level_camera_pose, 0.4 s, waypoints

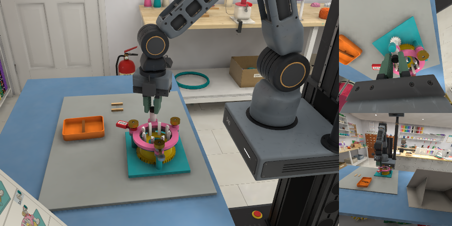R -35 448 776, 0 100 0, 98 0 -20, 16. Base. Camera 573, 1 52 86, 100 -3 0
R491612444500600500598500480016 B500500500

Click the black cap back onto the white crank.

R491613444500600501598500480000
